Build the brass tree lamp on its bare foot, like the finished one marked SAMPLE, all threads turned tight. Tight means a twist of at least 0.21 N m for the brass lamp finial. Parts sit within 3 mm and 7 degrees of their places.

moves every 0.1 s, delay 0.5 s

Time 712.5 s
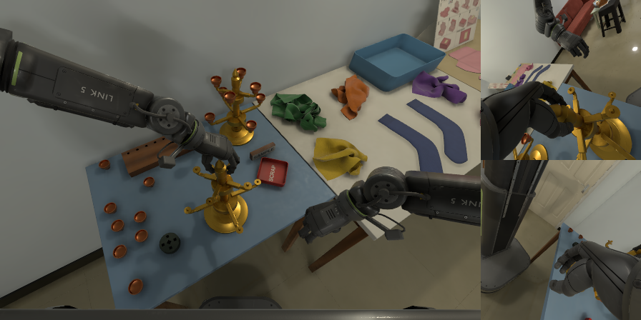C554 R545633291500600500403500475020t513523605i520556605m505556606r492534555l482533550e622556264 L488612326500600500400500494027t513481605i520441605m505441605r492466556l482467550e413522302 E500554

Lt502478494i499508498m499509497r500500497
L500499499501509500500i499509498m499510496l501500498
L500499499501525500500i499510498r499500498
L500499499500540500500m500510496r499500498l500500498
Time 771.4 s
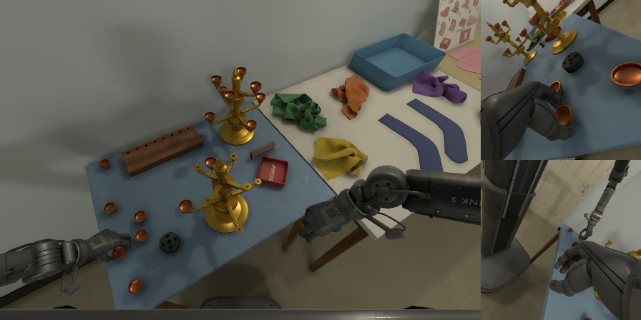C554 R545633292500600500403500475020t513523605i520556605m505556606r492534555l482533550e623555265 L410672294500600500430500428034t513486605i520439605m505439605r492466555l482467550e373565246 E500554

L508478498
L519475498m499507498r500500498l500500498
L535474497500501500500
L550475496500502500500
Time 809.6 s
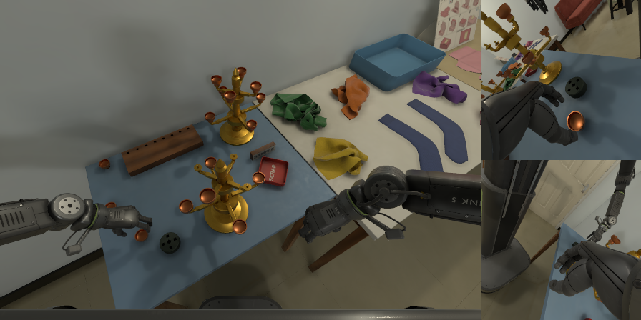C554 R545633292500600500403500475020t513523605i520556605m505556606r492534555l482533550e623555265 L423662305500600500404500474054t513495605i520428605m505428605r492466555l482467550e375563258 E500554

hold
hold
hold
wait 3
L501499499
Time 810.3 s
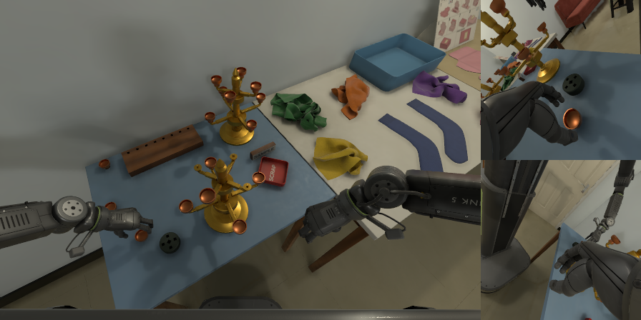C554 R545633292500600500403500475020t513523605i520556605m505556606r492534555l482533550e623555265 L423664305500600500404500473054t513495605i520428605m505428605r492466555l482467550e375565259 E500554

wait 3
L501505500
L501510500
L501515499
L501516499
L501516499
L501515499
L500510499
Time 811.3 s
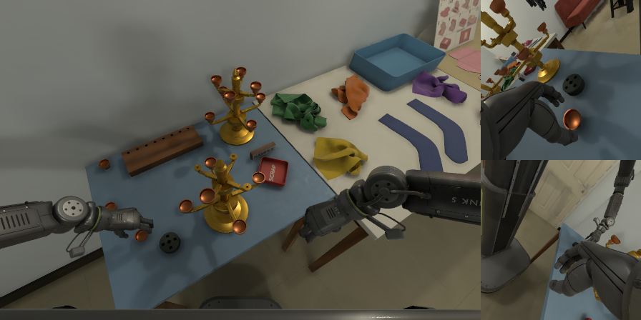C554 R545633292500600500403500475020t513523605i520556605m505556606r492534555l482533550e623555265 L423665305500600500404500473054t513495605i520428605m505428605r492466555l482467550e375565260 E500554

hold
hold
hold
hold
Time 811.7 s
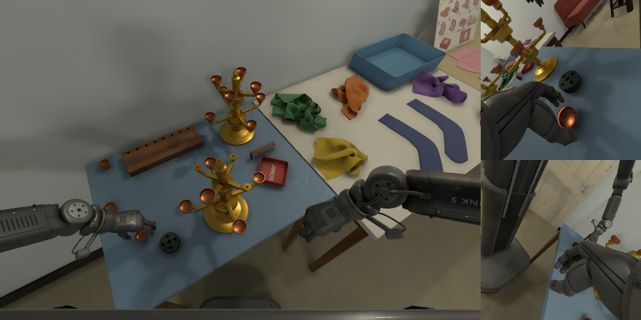C554 R545633292500600500403500475020t513523605i520556605m505556606r492534555l482533550e623555265 L424670305500600500404500473054t513495605i520428605m505428605r492466555l482467550e377569261 E500554

Lt500496500i500505500m500505500
hold
Lt500496500i500505500m500505500
Lt500496500i500505500m500505500
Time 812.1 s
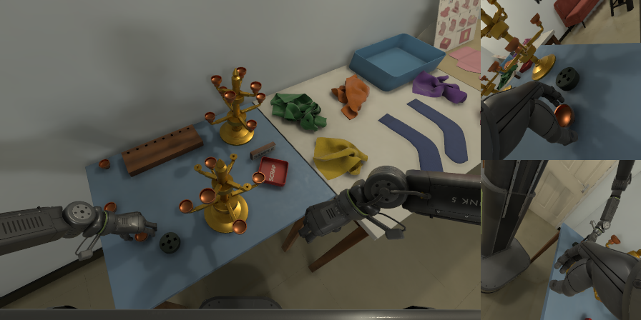C554 R545633292500600500403500475020t513523605i520556605m505556606r492534555l482533550e623555265 L424672305500600500404500473054t513495605i520428605m505428605r492466555l482467550e378571262 E500554

Lt500496500i500505500m500505500
Lt499496500i500505500m500505500
Lt499496500i500505500m500505500
Lt500496500i500505500m500505500
Lt500501500i500505500m501500500
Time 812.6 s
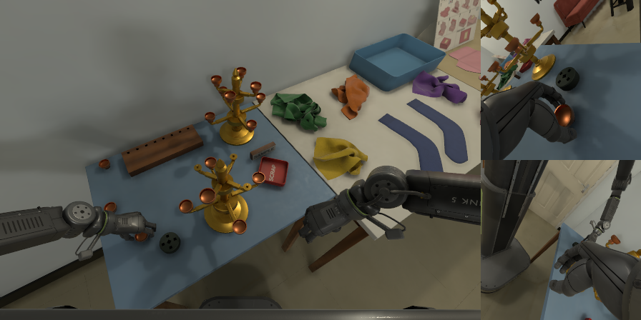C554 R545633292500600500403500475020t513523605i520556605m505556606r492534555l482533550e623555265 L424672305500600500404500473045t513491605i520433605m505433605r492466555l482467550e378571262 E500554

Lt500495499i500501499m500501499
Lt501490498i499502499m500503499r500500499l501500499
Lt501485498i499504499m499505499r500500498l501500498
L500497499t501488498i499506499r500500498
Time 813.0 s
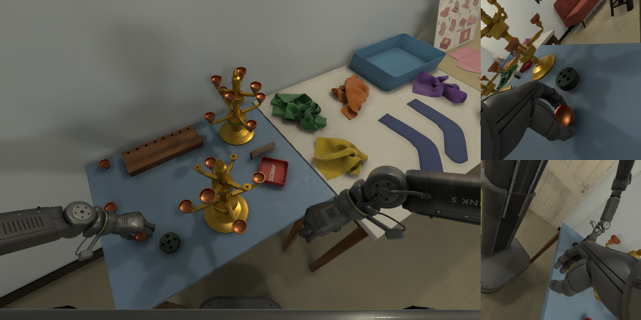C554 R545633292500600500403500475020t513523605i520556605m505556606r492534555l482533550e623555265 L424672305500600500404500473035t512487605i520439605m505439605r492466555l482467550e378571262 E500554

L501491499t501488498i499508499m500507498r500500498l501500498
L501485499r500500498l501500498
L501481499r500500498
L504474499r500500498l500500498
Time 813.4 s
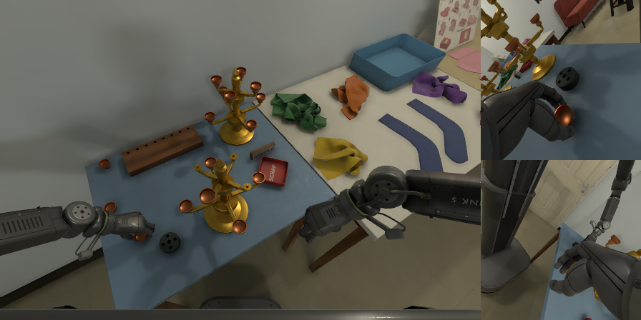C554 R545633292500600500403500475020t513523605i520556605m505556606r492534555l482533550e623555265 L424672305500600500404500473033t512486604i520439605m505439605r492466554l482467549e378571261 E500554

L509466498
L517455497500502500500r500500498l500500498
L525446495500503500500
L532440494500504500500
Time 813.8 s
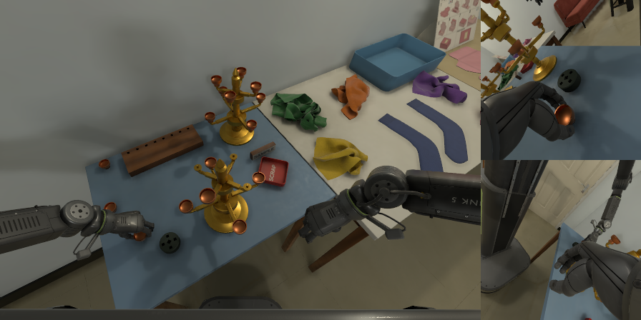C554 R545633292500600500403500475020t513523605i520556605m505556606r492534555l482533550e623555265 L424669305500600500404500473032t512485604i520440606m505440605r492466552l483467547e377569261 E500554

L537438493500504499500r500499498l500499499
L540438492500504499500
L541438492500504499500
L542439493500505500500e500488505
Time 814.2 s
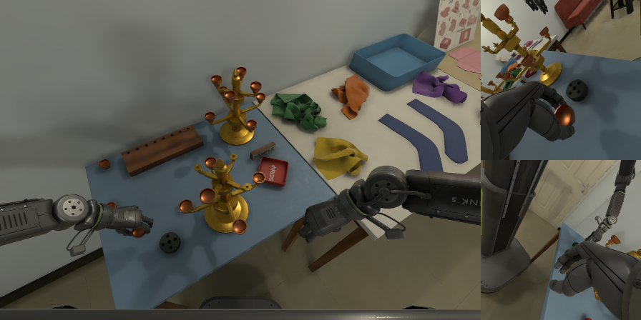C554 R545633292500600500403500475020t513523605i520556605m505556606r492534555l482533550e623555265 L427658305500600500403500474032t512485604i520440606m505440605r492466550l482467544e375563259 E500554

L544440493499505500500
L546441495499506500500
L548443497500506500500
L551447500500506500500
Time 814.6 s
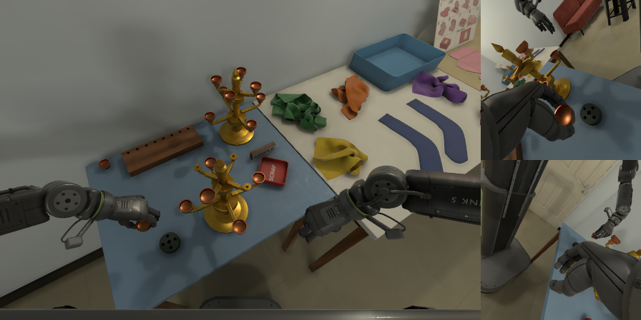C554 R545633292500600500403500475020t513523605i520556605m505556606r492534555l482533550e623555265 L439639303500600501402500479032t512485604i520440606m505440605r492465548l482466543e372556255 E500554

L554451504500505499500
L558457509500505499500e527493560
L562465515500505499500e536491567
L564475521500505500500
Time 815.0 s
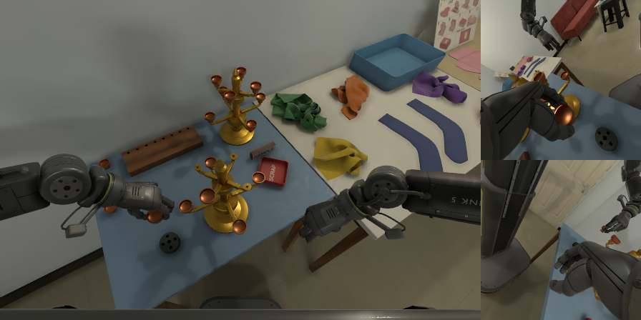C554 R545633292500600500403500475020t513523605i520556605m505556606r492534555l482533550e623555265 L453619301500600500401500484032t512485604i520440606m505440605r492465548l482466543e373553257 E500554

L565486527500505500500
L564497531500505499500
L563507532500504499500
L554515528501503499500
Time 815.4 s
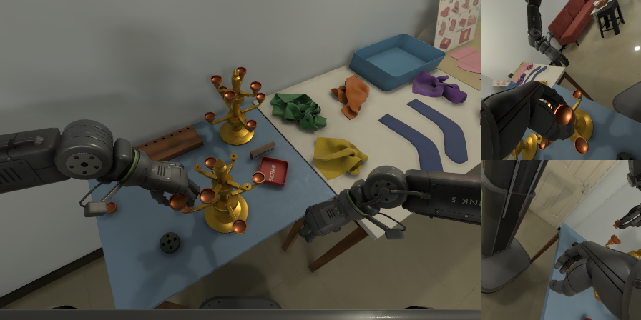C554 R545633292500600500403500475020t513523605i520556605m505556606r492534555l482533550e623555265 L470604303500600500400500490032t512485604i520440606m505440605r492465548l482466543e378551272 E500554

L541523521501502499500e542512528
L525526513
L512526507
L504521502
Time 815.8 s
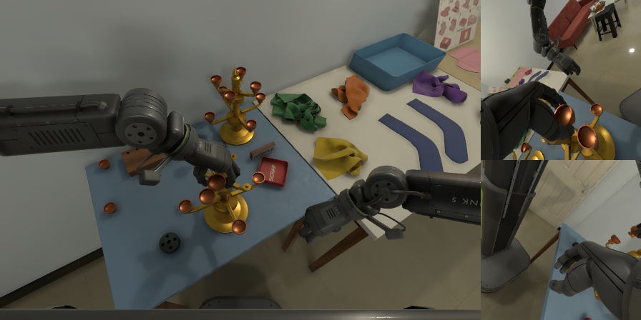C554 R545633292500600500403500475020t513523605i520556605m505556606r492534555l482533550e622555264 L491600311499600500400499496032t512485604i520440606m505440605r492465548l482466543e393550293 E500554

hold
L499506499
hold
Lt500488498r499499499l500499500
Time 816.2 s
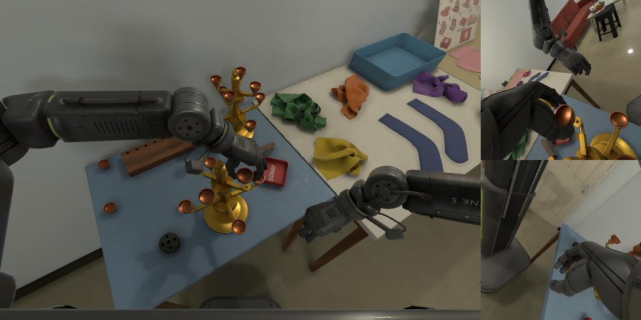C554 R545633291500600500403500475020t513523605i520556605m505556606r492534555l482533550e622555264 L504606318500600500400500499032t512485604i520440606m505440605r492465548l482466543e408553303 E500554

hold
hold
hold
hold
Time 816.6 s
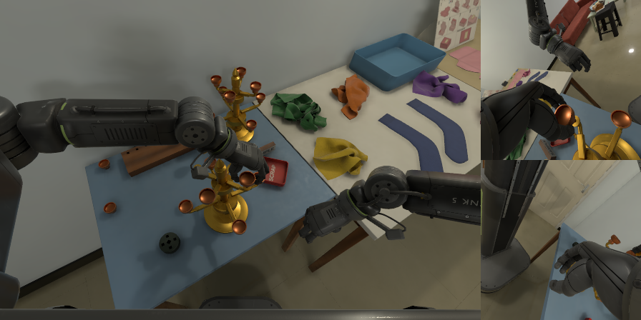C554 R545633291500600500403500475020t513523605i520556605m505556606r492534555l482533550e623555264 L505611319500600500400500499032t512485604i520440606m505440605r492465548l482466543e410556304 E500554

hold
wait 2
L498499499
hold
hold
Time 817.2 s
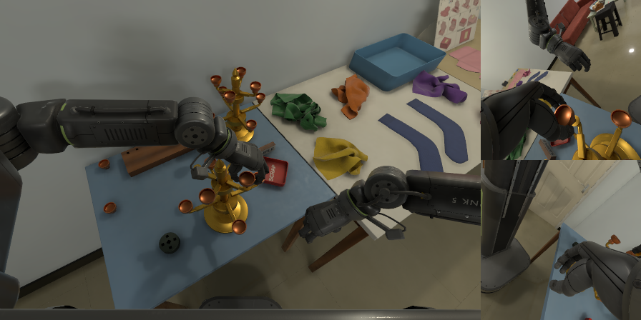C554 R545633291500600500403500475020t513523605i520556605m505556606r492534555l482533550e622555264 L505611319500600500400500498032t512485604i520440606m505440605r491464547l482465543e410556304 E500554

hold
L500501499
L501503499
L501505499
L501506499
L500506498
L499506498
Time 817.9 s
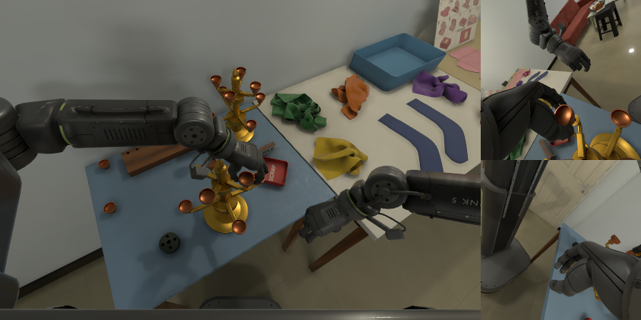C554 R545633291500600500403500475020t513523605i520556605m505556606r492534555l482533550e622555264 L504611319500600500400500498032t512485604i520440606m505440605r491464547l482465543e409556304 E500554

L499505498
L499505499
L499504500
L500503501
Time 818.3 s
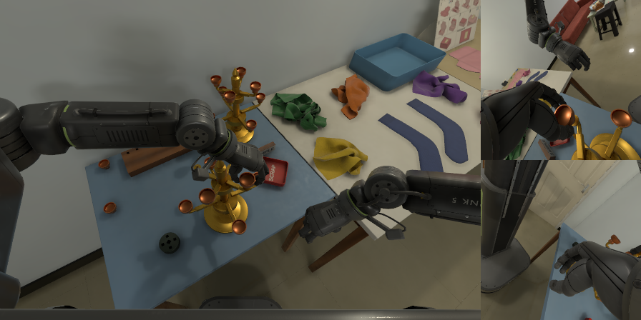C554 R545633291500600500403500475020t513523605i520556605m505556606r492534555l482533550e622555264 L505612319500600500400500498032t512485604i520440606m505440605r491464547l482465543e410557304 E500554

L500502501
L499502501
hold
hold
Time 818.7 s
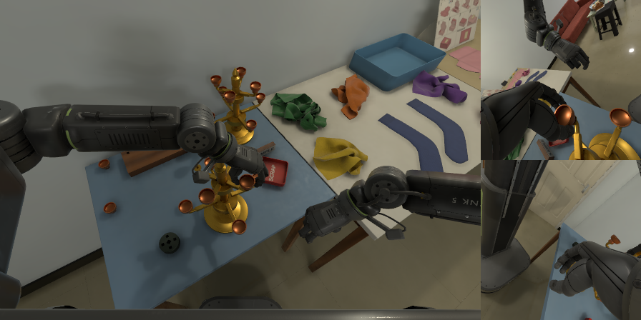C554 R545633291500600500403500475020t513523605i520556605m505556606r492534555l482533550e622555264 L505614319500600500400500498032t512485604i520440606m505440605r491464547l482465543e410558304 E500554

Lt502488498r500499500
hold
hold
hold
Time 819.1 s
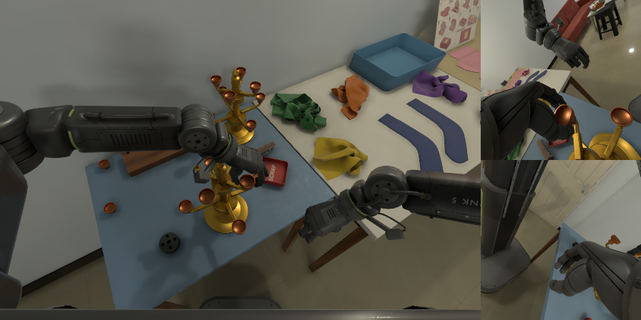C554 R545633291500600500403500475020t513523605i520556605m505556606r492534555l482533550e622555264 L505615319500600500400500498032t512485604i520440606m505440605r491464547l482465543e410559304 E500554

hold
Lt500494499i499504499m500503499
Lt499500500i500501500m500501500
Lt500501500i500499500m500499500
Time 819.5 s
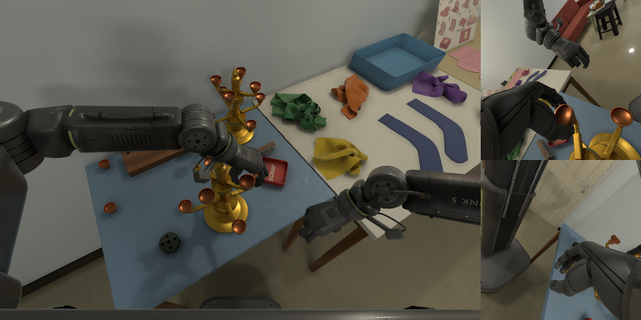C554 R545633292500600500403500475020t513523605i520556605m505556606r492534555l482533550e622555265 L505615319500600500400500498032t513485604i520440606m505440605r491464547l482465543e410559304 E500554

Lt500501500i500498500m500498500
Lt500502500i500498500m500497500
Lt500503500i500497500m500497500
Lt500507500i500491500m500492500r500502502l500500501
Lt500504500i500492500r500501502l500502504
L500499499r500501505l500501503
Lr500501504
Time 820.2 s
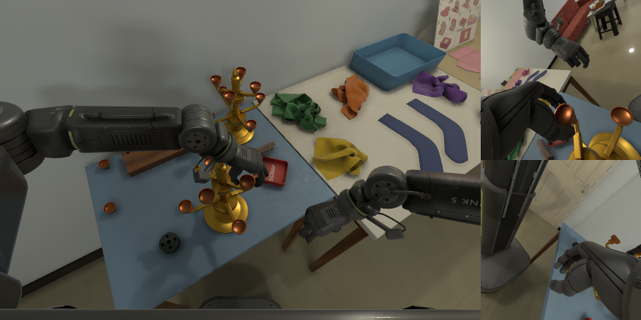C554 R545633291500600500403500475020t513523605i520556605m505556606r492534555l482533550e622555264 L505615319500600500400500498036t512487604i520438606m505438605r491464547l482465543e410559304 E500554

Ll501500501
Lr500500502l501500501
Lr500500502l500500501
Ll500500501
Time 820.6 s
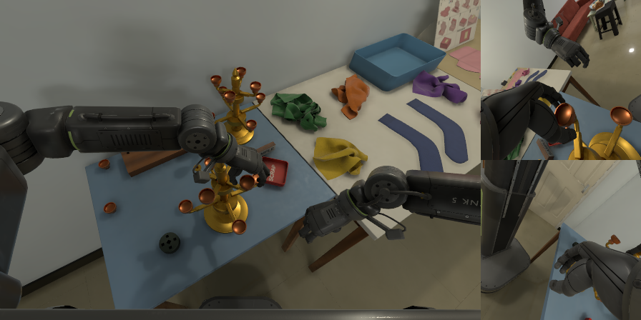C554 R545633291500600500403500475020t513523605i520556605m505556606r492534555l482533550e622555264 L505615319500600500400500498048t512492604i520431606m505431605r491465549l482466545e410559304 E500554

L499496499r500500502l500500501
L499492499l500500501
L499487499l500500501
L499484498
L500479500l501500501
L500473503
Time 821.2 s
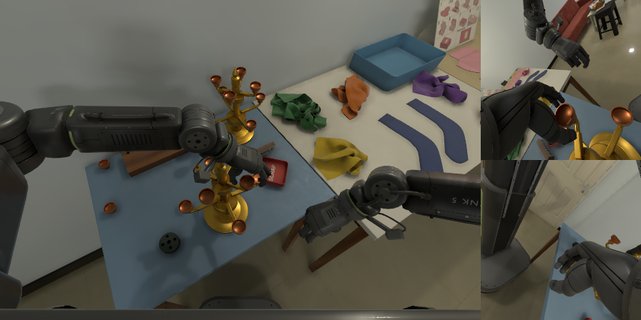C554 R545633291500600500403500475020t513523605i520556605m505556606r492534555l482533550e622555264 L505615319500600500400500498050t512492604i520429606m505430605r491466554l482467548e410559304 E500554

L501470514
L500471529e508484506
L493479542l500501501
L479490550
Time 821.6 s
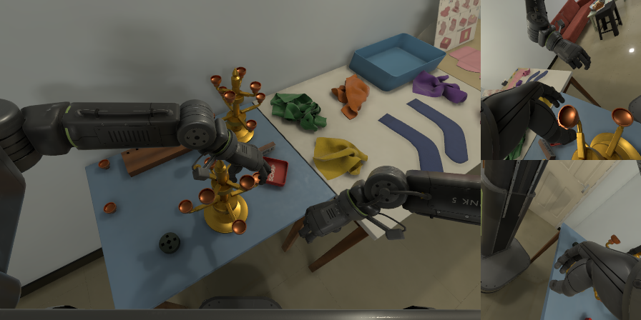C554 R545633291500600500403500475020t513523605i520556605m505556606r492534555l482533550e622555264 L505612320500600500400500498050t512492604i520429606m505430605r491466555l481467549e410557304 E500554

L465500550
L453507546
L446507536
L443505524
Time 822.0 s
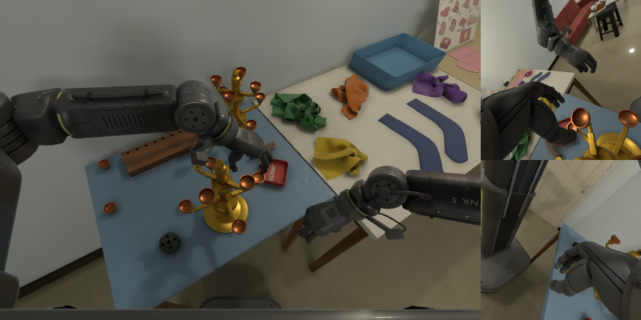C554 R545633291500600500403500475020t513523605i520556605m505556606r492534555l482533550e622555265 L505604324500600500400500498050t512492604i520429606m505430605r491466556l482467549e411553305 E500554

L447501511e474502482
L456498500e475498482
L469497495e481497486
L482498495
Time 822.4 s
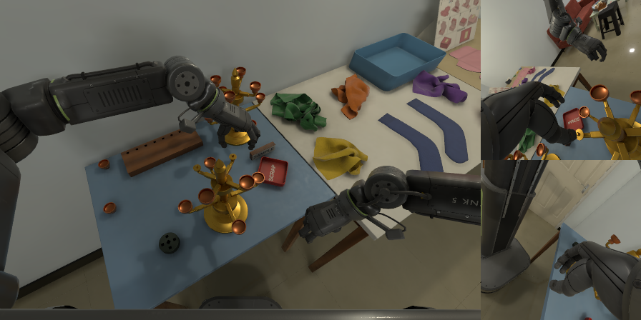C554 R545633291500600500403500475020t513523605i520556605m505556606r492534555l482533550e622555264 L497602339500600500400500499050t512492604i520429606m505430605r491466556l482468550e409554304 E500554

hold
hold
hold
hold
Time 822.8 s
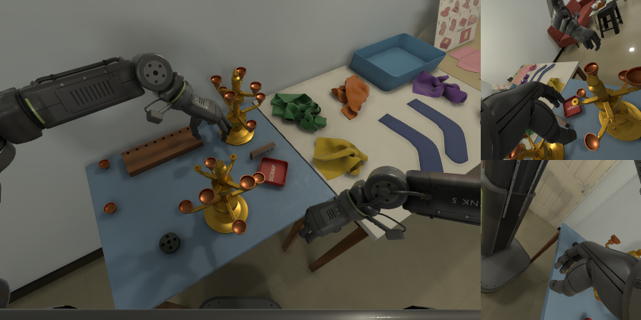C554 R545633291500600500403500475020t513523605i520556605m505556606r492534555l482533550e623555264 L480603346501600500400501498050t512492604i520429606m505430605r491466556l482468550e401555299 E500554

L500500498
R499504498e500506501 L500504498e501505501
R500513499e500514501 L500513498e501513501
R500523499e500524501 L500522499e501523501
